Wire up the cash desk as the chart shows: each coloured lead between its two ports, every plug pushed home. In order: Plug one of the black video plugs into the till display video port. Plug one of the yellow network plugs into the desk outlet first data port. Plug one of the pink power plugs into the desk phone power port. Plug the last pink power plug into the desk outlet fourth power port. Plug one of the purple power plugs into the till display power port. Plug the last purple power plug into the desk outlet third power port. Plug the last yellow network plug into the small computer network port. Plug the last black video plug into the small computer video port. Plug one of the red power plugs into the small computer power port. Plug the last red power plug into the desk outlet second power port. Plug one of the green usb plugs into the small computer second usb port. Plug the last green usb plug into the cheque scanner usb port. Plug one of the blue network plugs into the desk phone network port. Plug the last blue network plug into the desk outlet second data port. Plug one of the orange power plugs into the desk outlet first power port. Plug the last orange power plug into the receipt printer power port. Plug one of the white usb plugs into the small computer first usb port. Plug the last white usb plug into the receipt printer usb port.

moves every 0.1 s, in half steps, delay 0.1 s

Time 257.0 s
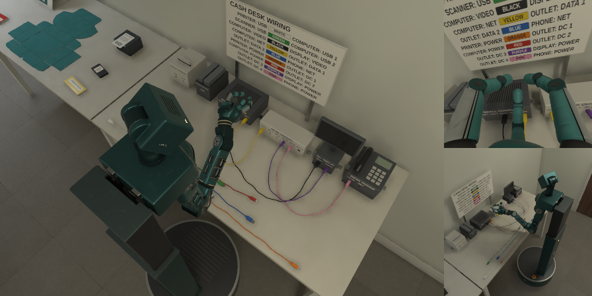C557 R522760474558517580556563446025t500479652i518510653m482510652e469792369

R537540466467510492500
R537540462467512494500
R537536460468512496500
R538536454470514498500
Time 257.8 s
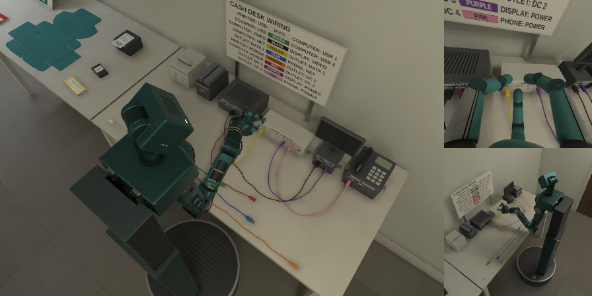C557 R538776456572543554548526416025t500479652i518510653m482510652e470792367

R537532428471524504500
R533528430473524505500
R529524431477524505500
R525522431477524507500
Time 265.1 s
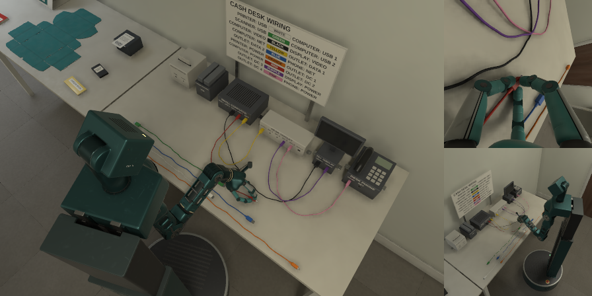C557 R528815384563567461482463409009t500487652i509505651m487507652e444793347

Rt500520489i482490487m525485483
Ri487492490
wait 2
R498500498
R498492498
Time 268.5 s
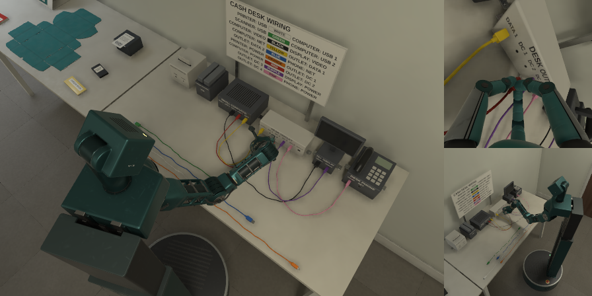C557 R553804446547567558588463471001t500488652i501501646m488507652e488772374

R502502502t499518490i495496497m521483484
Rt499515492i500499500m517485487
Rt499515491i500499500m517485487
R500500500t499516491i500499500m517484487
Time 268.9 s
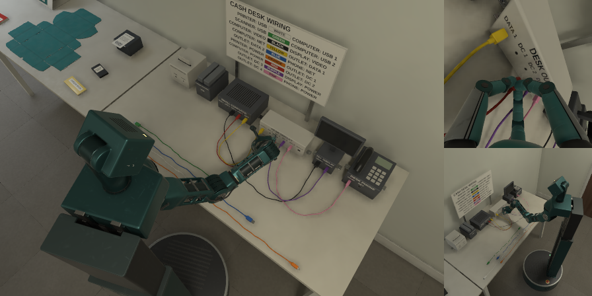C557 R555806448547567558588463471002t500488652i501501646m488507652e488771374

R500500500500498500500t499516491i499499500m517484487
Rt499516491m517484487
Rt499516491m517484487
Rt499516491m517484487
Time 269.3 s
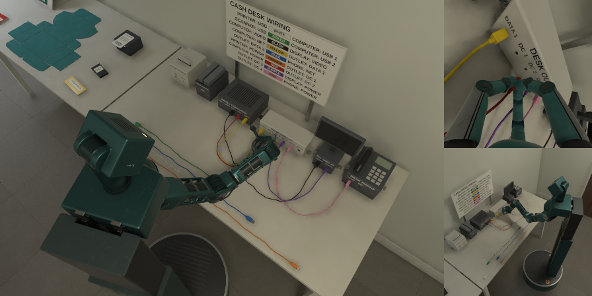C557 R555806448546567558589463472002t500488652i502501647m488507652e489771374

R500500502502500500500t499516491i499499499m517484487
R503500510507500495500t499516491m517484487
R504500517511500489500t499516491m517484487
R504500517t499516491i499499500m517484487
R503500510t499516491i499499500m517484487
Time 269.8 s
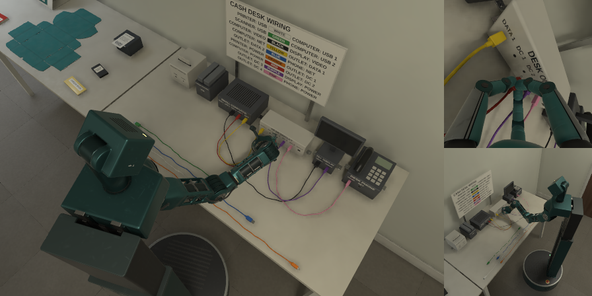C557 R555806450548564560588462471002t500488652i502501647m488507652e488771374

R505498507t499516491i500499500m517484487
R505500505t499516491i500499500m517484487
R505500505t499516491i500499500m517484487
R503500506t499516491i500499500m517484487
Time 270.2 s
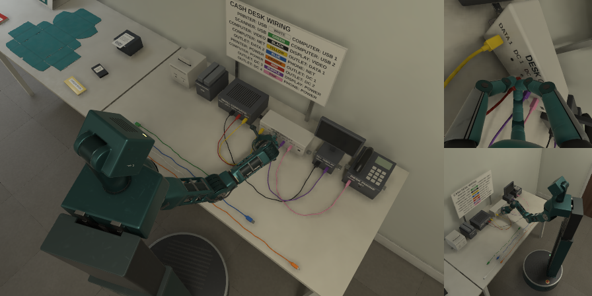C557 R556806452549561562587460470002t500488652i502501647m488507652e488771375

R503498506t499516491i500499500m517484487
R505498507t499517491i498498499m518483486
Rt499519489i496497497m520482484
R503500504t499521488i494496496m522480482
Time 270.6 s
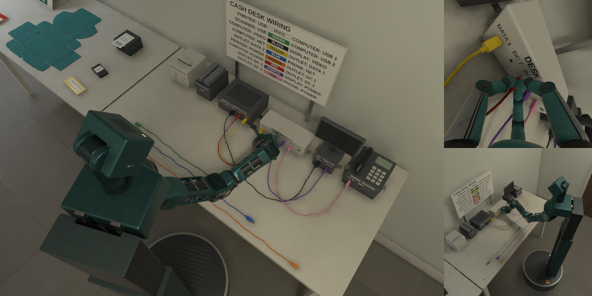C557 R557806453549562562587460470002t500488652i502501647m488507652e489770376

Rt499522487i493495495m524480480
Rt499520488i493495495m523480481
Rt499525484i489493491m528478475
Rt499533475i479487480m537474462
R501502504t499534473i477486478m538473459
R503504506t499534474i478486479m538473459
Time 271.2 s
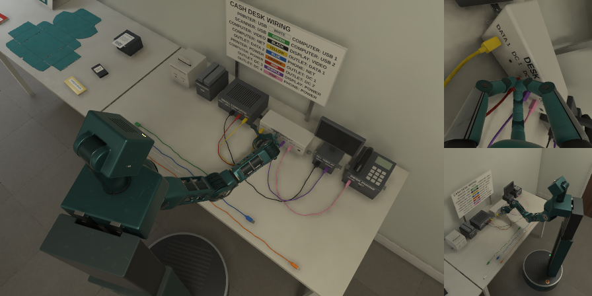C557 R557806453549562562587460470001t500488652i501501646m488507652e489769376

R507506509t499533475m538473459
R509504511t499533475m538473459
R510506513t499533475i479487480m538473459
R512506516t499533475m538473459
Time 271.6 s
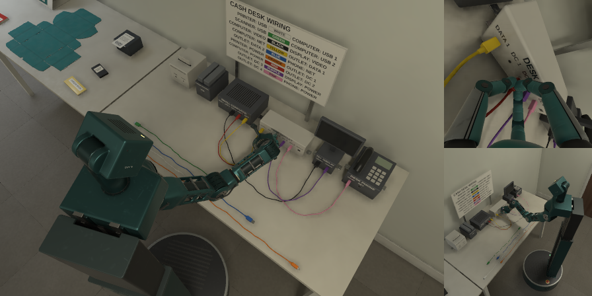C557 R557806453549562562587460470000t500489651i501500646m488507652e490769376

R512506516t499533475i479487481m538473459
R512506516t499533475i480488482m538473459
R512506516t500533476i475486474m539477462
hold
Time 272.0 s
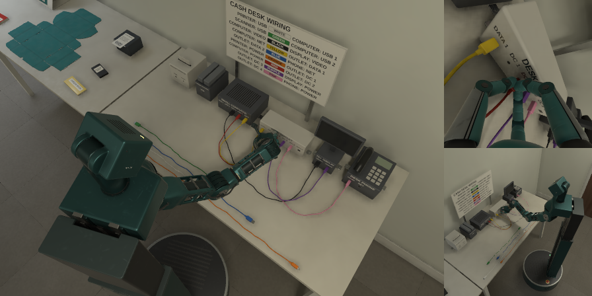C557 R558806454549562561587461470000t500489651i500500645m488507651e491768377

hold
hold
R503506506502500498500
R498504500
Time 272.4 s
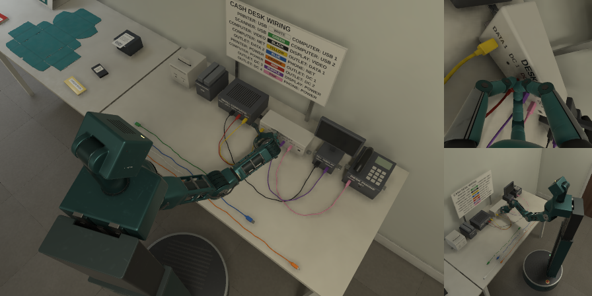C557 R558805454549562562587461470001t500489651i499499645m488507651e491767377

R498504498
R500502500
R501502504
R503502506
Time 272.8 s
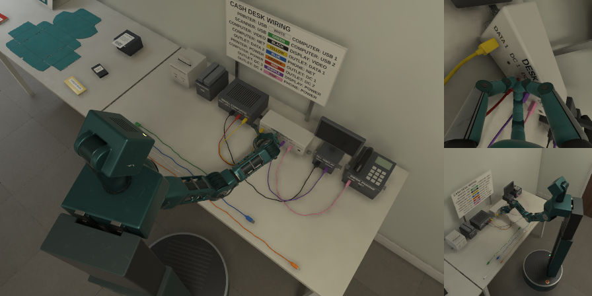C557 R558806454550561562587460470001t500489651i498499644m488507652e490769376

R505502509
R507502511
R509504511
R510504513
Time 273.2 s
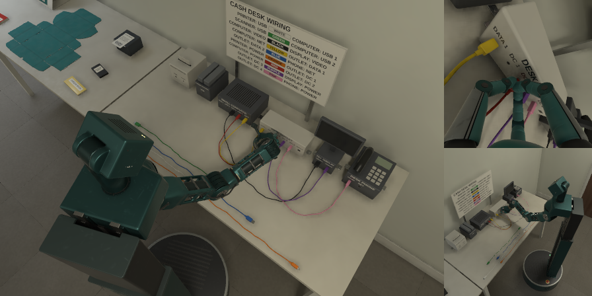C557 R558806454549561562587460470002t500489651i498499644m489507651e490768377

Ri480489479
R507506511i498499501
R504506513500498500500i506504511
hold
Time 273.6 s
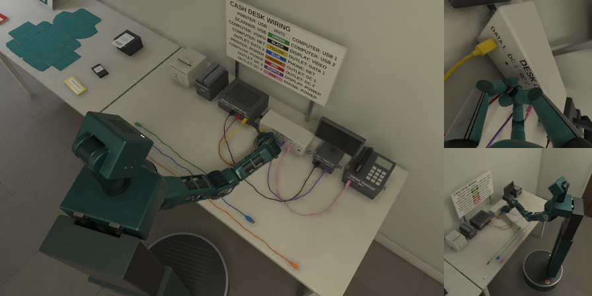C557 R558805454549561562587460470014t500490651i478487624m491505651e491767377

Ri501501501
Ri497498496
hold
Ri499499498m536479464
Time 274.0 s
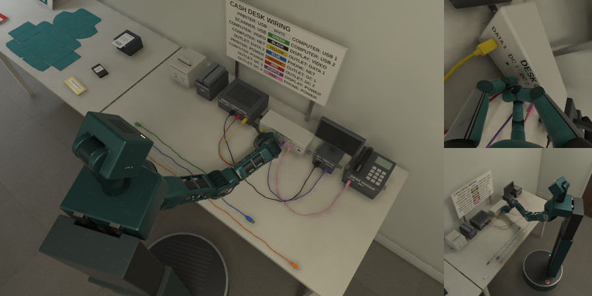C557 R558805454549562562587461471012t500488653i481489630m492505650e491767377

R505504511t500534474i501500501m535480466
R499502506
R493500493t500535474i499500501m525486475
R494496487t500526482i507504509m516491487
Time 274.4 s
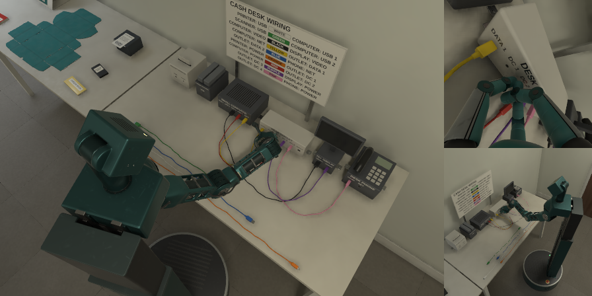C557 R558806456549561562587461471009t500489652i480488628m504498642e491767378

Rt500507494i524514520m496503503
Rt500492499i537521524m480512510
Rt500491499i537521523m478512510
Rt500491502
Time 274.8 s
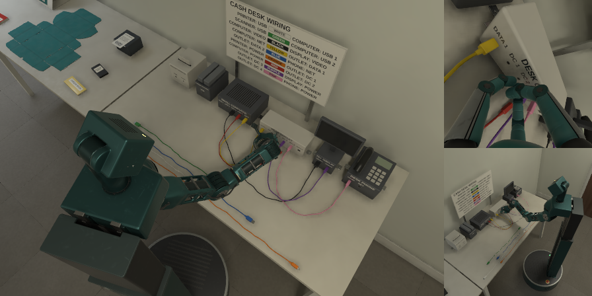C557 R558805454549561562587461471005t500486651i493496639m491505651e490768376

Rt500497500
R498498500
Rt500500499i505503502
Ri505503502
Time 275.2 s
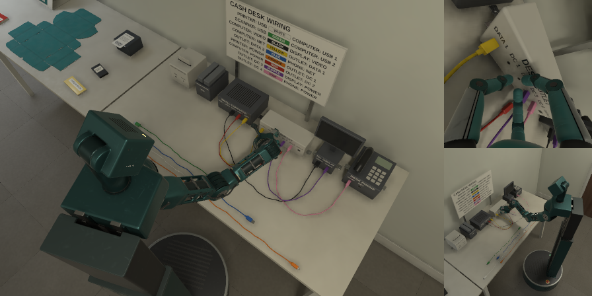C557 R558805454549561562587460470020t500481652i514508651m483510652e490769376

Ri505503502
Ri506503502
hold
R500500500i506504502
R500498498
R498496498i506504502
R495494493i506503502
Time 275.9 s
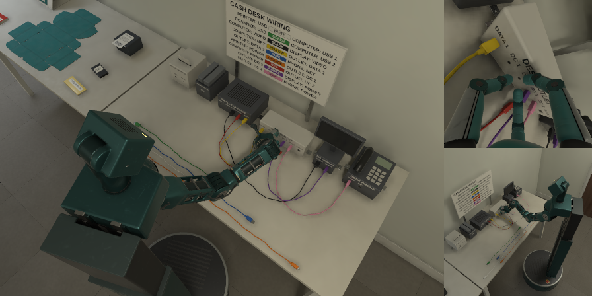C557 R557805453549561562587460470022t500480652i517510652m483510652e490769376

R489492489i505503502
R484490482
R476484471i497499499
R470480464i496498499
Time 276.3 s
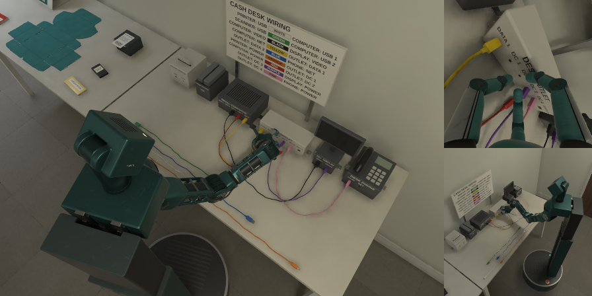C557 R556804452549561562587460470026t500480652i522512654m483510652e488771374

R471478472i496498499
R476480485
R485488494
R494494499
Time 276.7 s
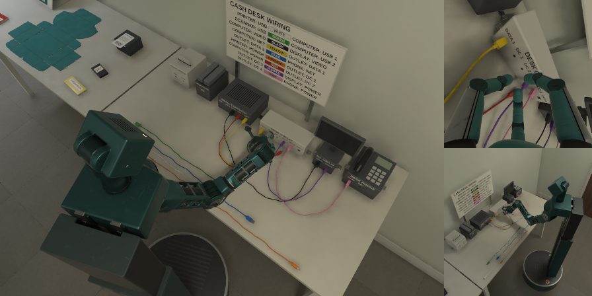C557 R550800446549561562587460470024t500480652i518511653m483510652e483776371

R498498500
hold
hold
hold
R488496480502502500500t500501500i497498499m502499499
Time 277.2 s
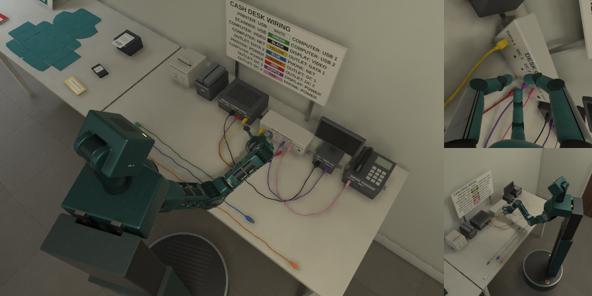C557 R549798445549561562587460471023t500480652i518510653m483510652e483776370

R477494461508504501500t500507498i490494496m509495496
R480496465518508502500t500501500i497498499m502499499
R490498483530512504500t500507497i491495496m509495496
R497502492533516506500t500498501i503502502m497502502
